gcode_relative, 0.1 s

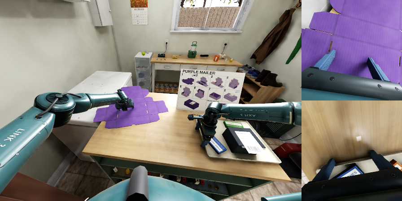R 413 -322 15, 1 1 -100, 98 -18 1, 100. L 692 128 18, 53 5 -85, 11 -99 0, 90. Base. Camera 113 -8 541, 78 -7 -62, -9 -100 0

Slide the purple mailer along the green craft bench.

T1 G91 G1 X1.4 Y4.9 Z9.0 A0.0 B0.0 C0.0 S60.0
T2 G91 G1 X0.0 Y0.0 Z-0.4 A0.0 B0.0 C0.0 S90.0
